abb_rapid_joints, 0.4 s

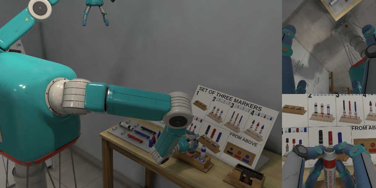R joints 62 68 -121 100 -36 -83 -72, 515 -491 119, 96 -28 -1, -20 -67 -72, 24, tips 0 -16 122, 18 0 122, 0 21 121, -17 0 122. L joints 139 13 -135 18 -13 116 -61, 474 52 579, 0 0 -100, 0 -100 0, 126, tips 0 73 123, 73 0 123, 0 -73 123, -73 0 123. Torso joints 493. Base. Camera -488 -851 751, 77 51 -38, 56 -83 3
T_ROB_R: MoveAbsJ [62.5,68.4,-121.3,99.8,-36.4,-83.1,-72.4], vmax, fine, tool0;
T_ROB_R: g_MoveTo 23.6;
T_ROB_R: Set_thumb [0.0,-15.9,122.4];
T_ROB_R: Set_index [17.5,0.0,122.4];
T_ROB_R: Set_middle [0.0,21.1,121.4];
T_ROB_R: Set_ring [-17.0,0.0,122.4];
T_ROB_L: MoveAbsJ [138.9,12.9,-134.9,17.7,-13.2,116.3,-60.6], vmax, fine, tool0;
T_ROB_L: g_MoveTo 126.1;
T_ROB_L: Set_thumb [0.0,72.7,123.1];
T_ROB_L: Set_index [72.8,0.0,123.1];
T_ROB_L: Set_middle [0.0,-72.8,123.1];
T_ROB_L: Set_ring [-72.8,0.0,123.1];
Set_torso [493.4];
Set_base [0.0,0.0,0.0];

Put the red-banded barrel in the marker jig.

T_ROB_R: MoveAbsJ [58.8,64.7,-120.7,95.0,-36.8,-83.5,-70.4], vmax, fine, tool0;
T_ROB_R: g_MoveTo 6.2;
T_ROB_R: Set_thumb [0.0,-7.7,118.5];
T_ROB_R: Set_index [5.2,0.0,116.4];
T_ROB_R: Set_middle [0.0,11.3,117.6];
T_ROB_R: Set_ring [-5.4,0.0,117.3];
T_ROB_L: MoveAbsJ [139.9,14.0,-134.9,20.5,-13.0,115.0,-60.3], vmax, fine, tool0;
Set_base [-0.2,0.0,0.0];
